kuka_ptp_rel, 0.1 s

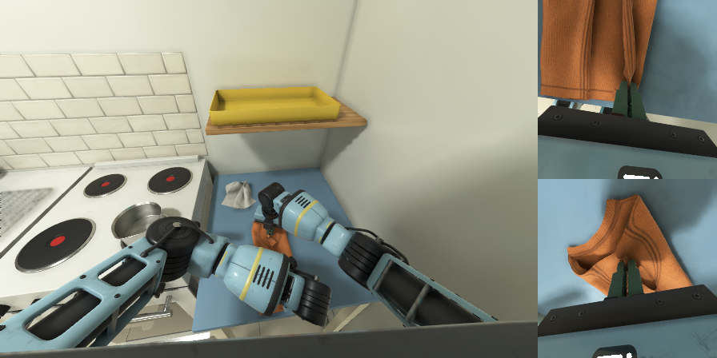R joints 59 0 -57 55 41 -87 62, 517 -29 821, 1 3 -100, -33 -94 -3, 4. L joints 74 -7 -112 96 44 -81 120, 287 -104 820, 32 -2 -95, 9 -99 5, 3. Torso joints 514. Base. Head -3 40. Camera 101 -4 1448, 76 -4 -64, -5 -100 0

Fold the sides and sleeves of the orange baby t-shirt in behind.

R: PTP_REL {A1 0.16, A2 -0.33, A3 -0.03, A4 -0.52, A5 -0.01, A6 0.16, A7 -0.19}
R: GRIP(7.3)
L: PTP_REL {A1 0.03, A2 0.26, A3 -0.05, A4 0.32, A5 -0.12, A6 -0.03, A7 0.09}
L: GRIP(17.6)
